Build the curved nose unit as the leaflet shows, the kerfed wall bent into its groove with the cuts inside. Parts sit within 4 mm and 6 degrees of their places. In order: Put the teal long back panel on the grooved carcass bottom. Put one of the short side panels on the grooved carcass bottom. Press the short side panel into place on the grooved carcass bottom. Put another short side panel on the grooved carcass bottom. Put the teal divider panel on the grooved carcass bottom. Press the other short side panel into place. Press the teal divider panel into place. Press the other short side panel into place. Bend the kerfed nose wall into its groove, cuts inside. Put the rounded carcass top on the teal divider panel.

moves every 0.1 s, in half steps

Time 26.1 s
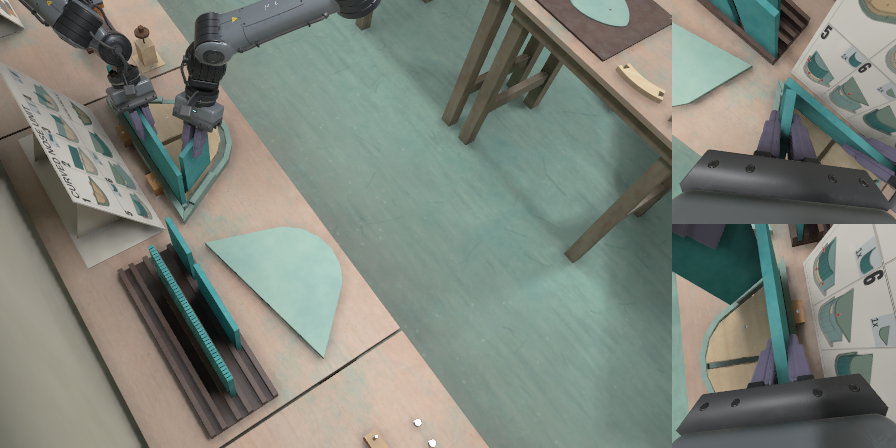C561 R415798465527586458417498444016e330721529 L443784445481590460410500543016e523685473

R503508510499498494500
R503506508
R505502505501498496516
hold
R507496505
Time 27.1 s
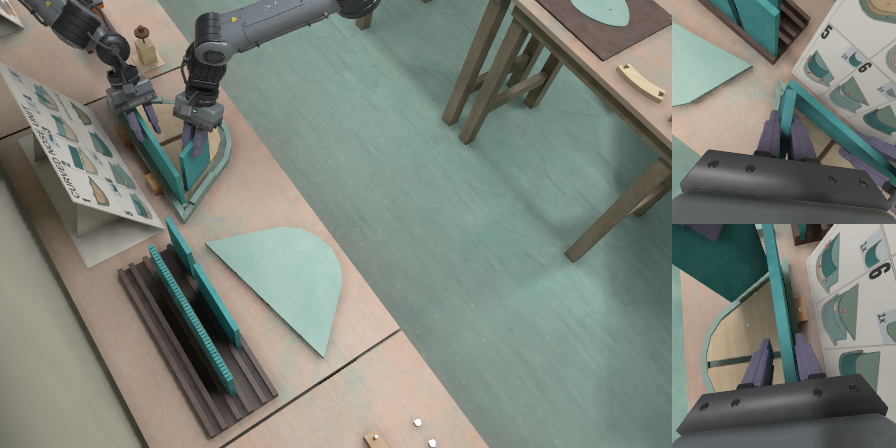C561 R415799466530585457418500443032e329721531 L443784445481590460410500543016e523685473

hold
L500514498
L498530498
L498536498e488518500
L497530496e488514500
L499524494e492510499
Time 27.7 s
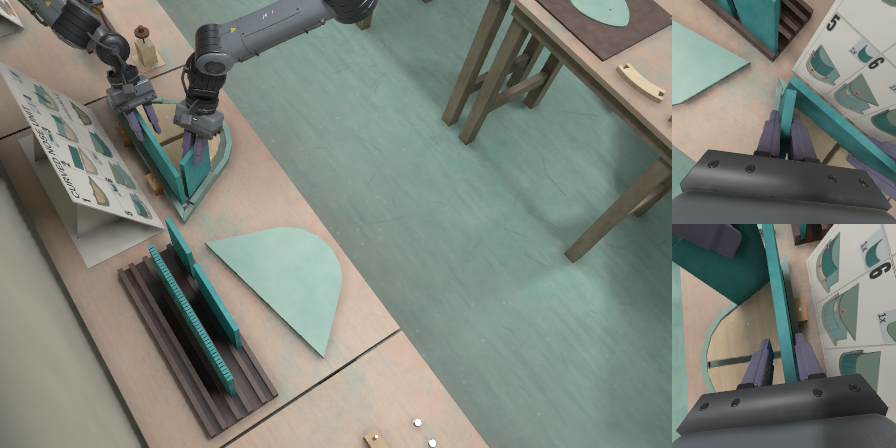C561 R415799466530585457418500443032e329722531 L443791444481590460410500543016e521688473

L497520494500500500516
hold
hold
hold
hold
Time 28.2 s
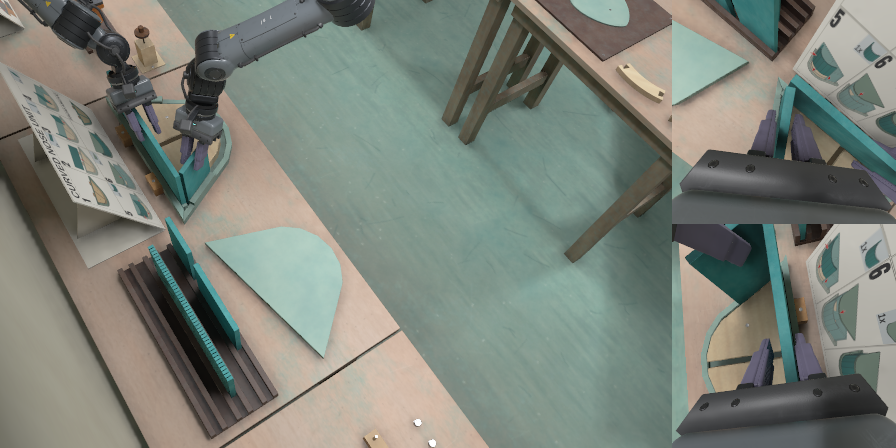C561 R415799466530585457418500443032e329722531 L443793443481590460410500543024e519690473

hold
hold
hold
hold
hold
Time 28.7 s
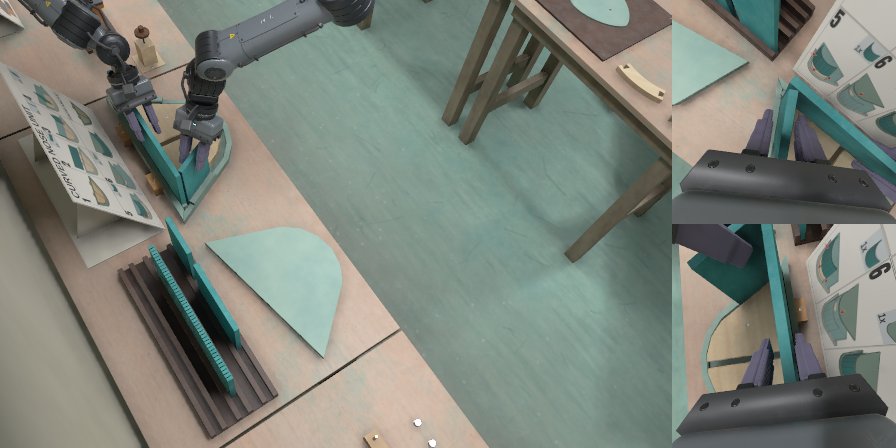C561 R415799466530585457418500443032e329722531 L443793443481590460410500543032e519690473

hold
R500468500 L500466500
R502434498500500500507e492466485 L502434498502498500508
R508412487500498502500 L505418489502490500500
R514412482503496504500 L510424482502482500500
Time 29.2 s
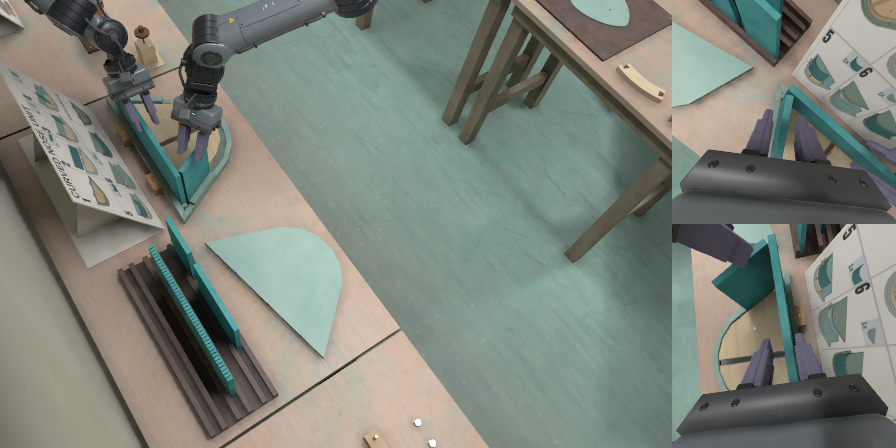C561 R416787465530585457418500443038e328716528 L443782442482590460408500540036e521683473

R514444486505496503500 L517450475502474500500
R511480490 L520478469504466499500
R507496493502498502500 L522494469504464499500
R509496491502496502500 L522498469504462501500
R510494486502496502500 L522500467504462499500
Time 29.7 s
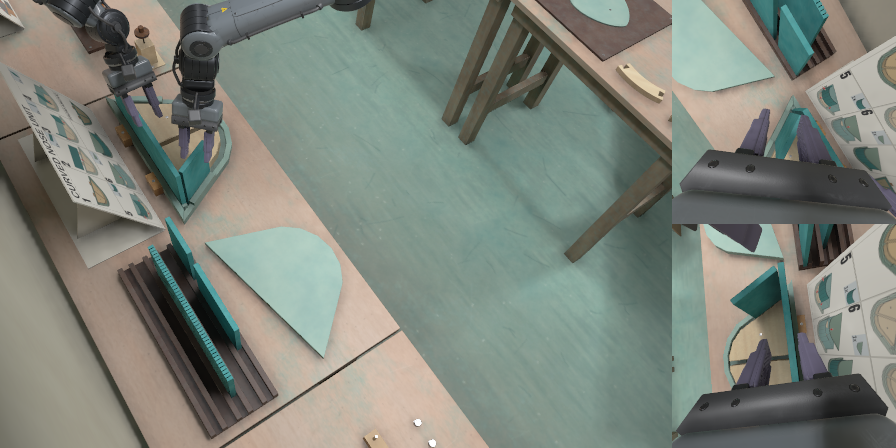C561 R419779462529587461420500440039e331712522 L449774435494591460401498510040e519681473

R512494484502496502500 L522500467502464500500
R514494484502496502500 L520500467502464500500
R516494482502496502500 L522502469504462499500
R517492479505494503500 L522500469504462499500e473500496
R517492479505494503500 L522500469504464501500
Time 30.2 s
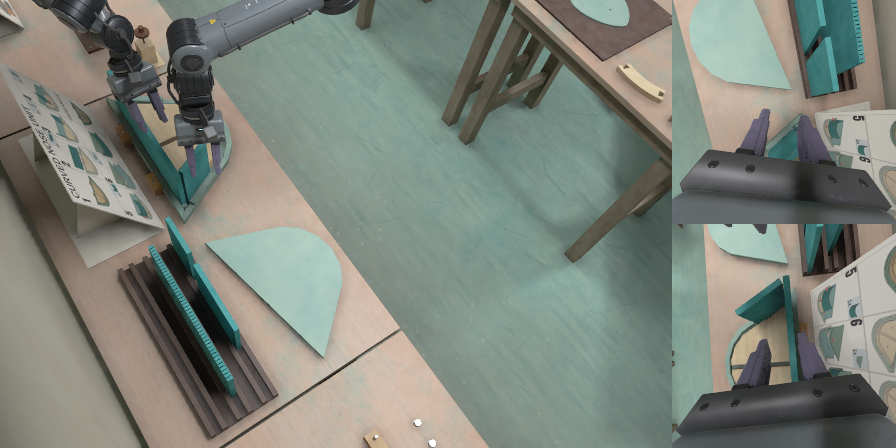C561 R422778458529588464422500437039e337710517 L454775426507592463402499478040e513682472

R517492479503494504500 L522500467502464502500
R516492482503494504500e514494486 L522502471502464500500e467496498
R514494484503496504500e524490481 L520500471504462499500e459488498
R516494484505496503500 L520498469504464499500
R517492479504496501500 L520498471502466500500
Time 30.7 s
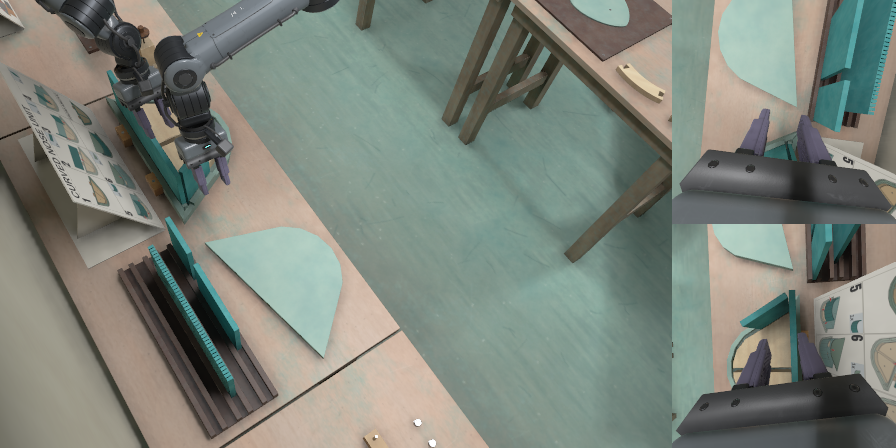C561 R427775452528591469426500433039e344707511 L460775417519594471418499443040e504681471

R516494482502496502500 L517500475502470500500
R509498491 L508500487502482500500
R501498496
hold
R500500500
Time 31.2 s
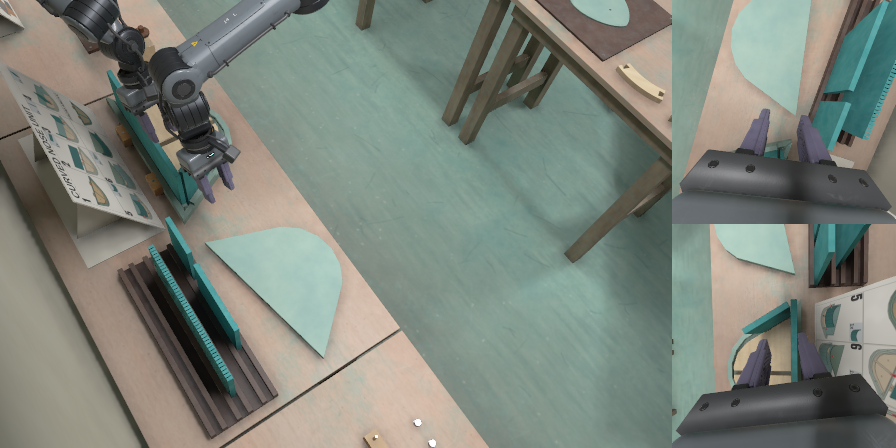C561 R429774449528591470427500431039e347706509 L463775414523594476427500431040e500683471

hold
hold
L502500498
hold
hold
hold
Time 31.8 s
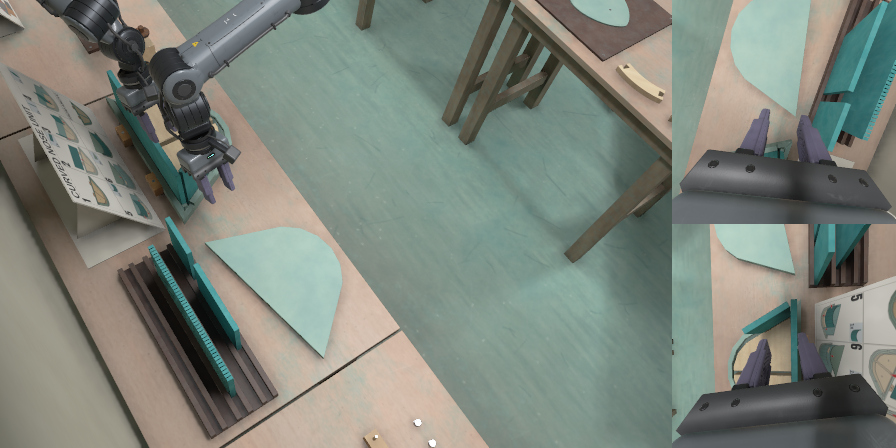C561 R429775449528591470427500432039e347706509 L463775413523594475427500432040e500683471

B502502499
B509509496
B518518492
B526526487
B534533484
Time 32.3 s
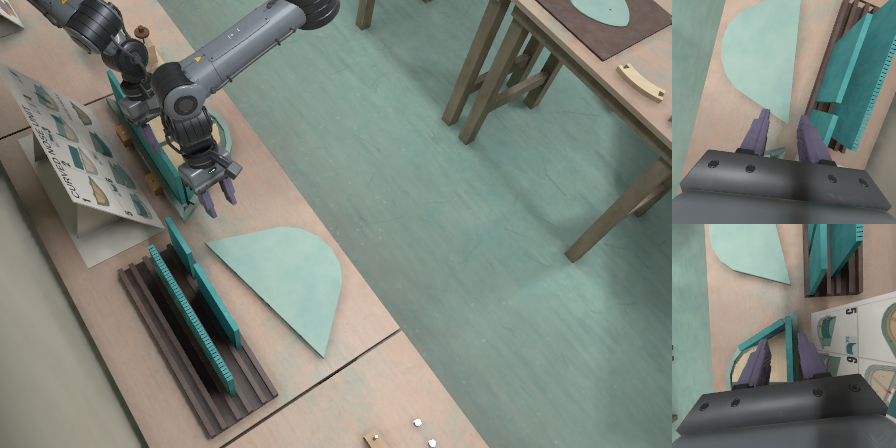C561 R432775440527591469425500434039e351706503 L465775402523594475425500434040e503683462

L500500498 B540538481
B543542479
B544543479
B544543479
B541540480
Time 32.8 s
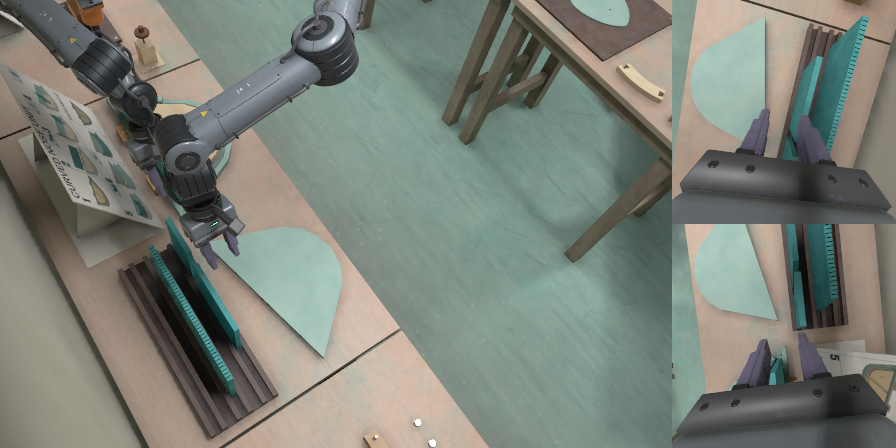C561 R438775412525591467420500440039e362706483 L468775373521594473420500440040e510683430

B536536482
B530529486
B523522489
B514513493
hold
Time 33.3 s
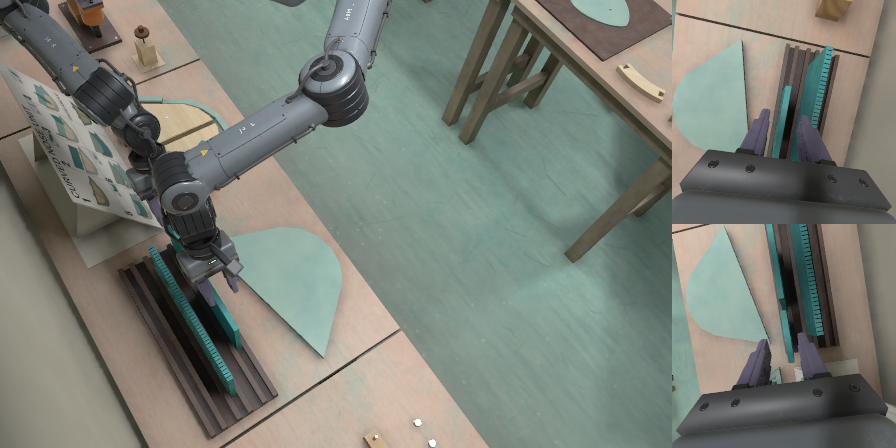C561 R441774397523591466418500443039e369706469 L468774356520594472418500443040e514683409

hold
hold
hold
hold
hold
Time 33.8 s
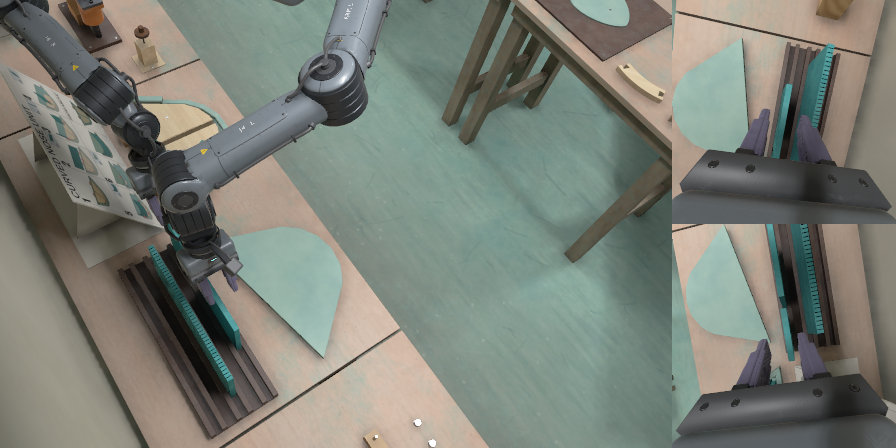C561 R440774398523591466418500443039e369706469 L468775357519594472418500443040e514683409

R500502500 L500504500
R502514498 L501522496
R501530496 L503544494
R501544494 L505564491
R501552494 L505574489
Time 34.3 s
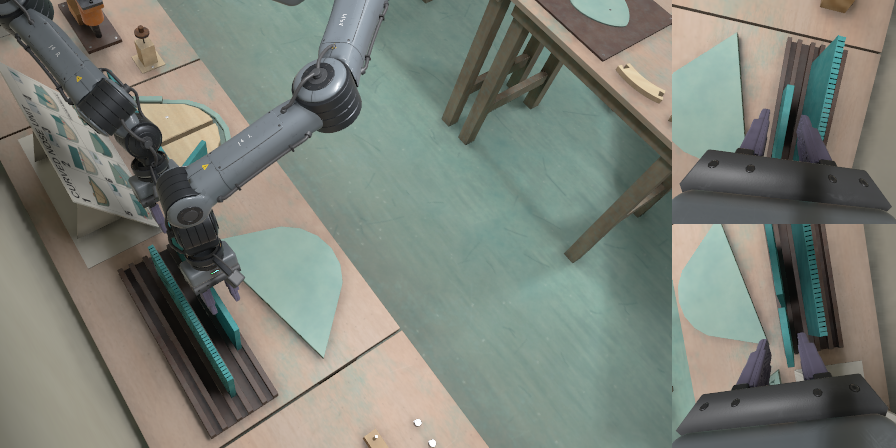C561 R441782397523591466418500443039e370709469 L469786355520594473418501443040e511689410

R503564494 L503572492
R503570494 L501564496498500500500
R501566496 L502556498
R500556498500500500461 L500544498498500500460
R498534500 L498526500
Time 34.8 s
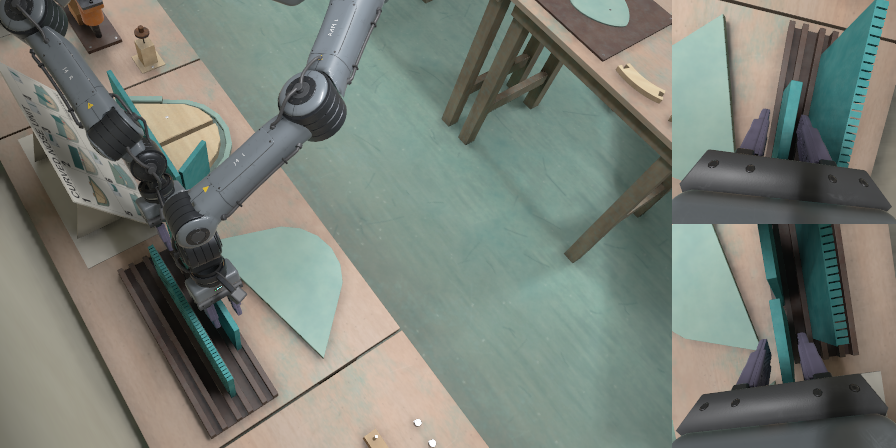C561 R441799396523591467418500443039e374716470 L469801354520594472418500443040e506700413

R500512500 L500510500
hold
hold
R500500500
hold
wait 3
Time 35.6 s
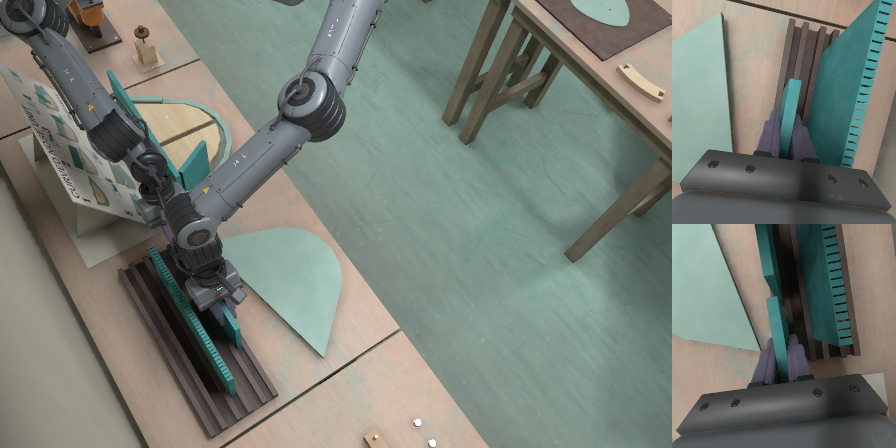C561 R441800396523591466418500443016e374717471 L469802354520594471418500443016e506700413

hold
R500500502 L500498502
hold
hold
L500498500502500500500
hold
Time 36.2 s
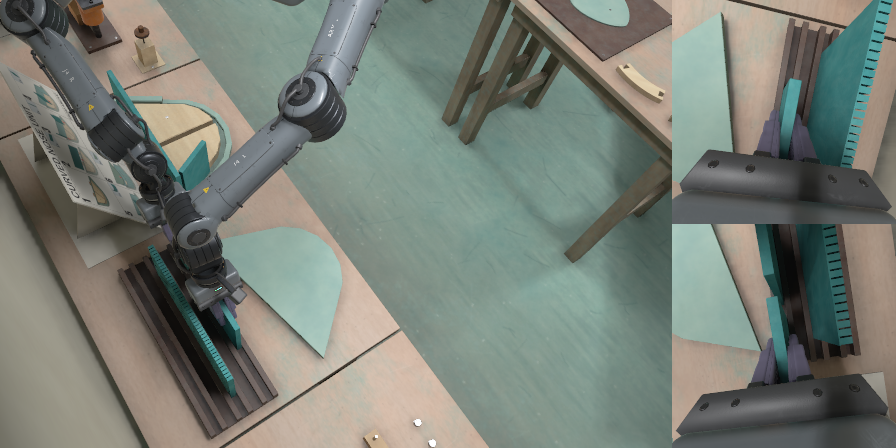C561 R441799396523591466418500443016e374717471 L469802354519594471418500443016e506700413

R500494500 L500494502
R500468502 L500470502
R500438502 L500442502
R495418509500490500500 L497422506500508500500
R486412518500480500500 L490416518500520500500
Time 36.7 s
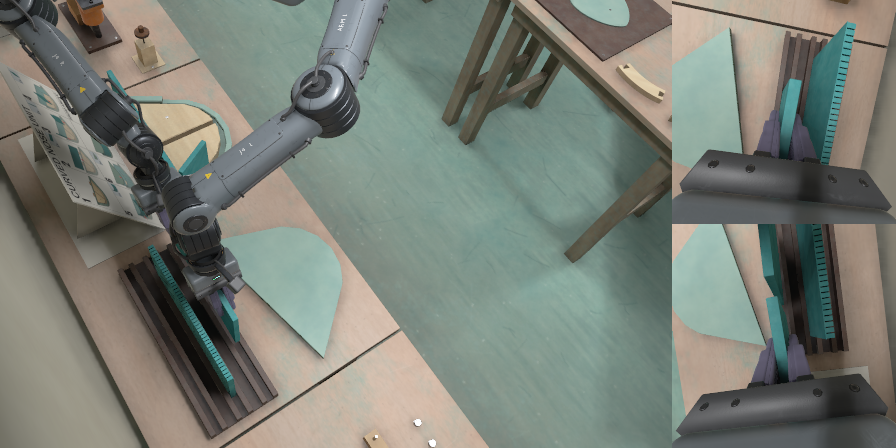C561 R440785398524591467421499439016e371712470 L469788356518594470415500447016e511693411

R480430529502472500500 L486434530502528500500e542446486
R475452538502466500500 L483458537502532500500e535458491
R474466542500464500500 L483474541502534500500e531472494
R474470542500464500500 L483480541500536502500e534478495
R473470540502462500500 L483480539500536502500e531476494
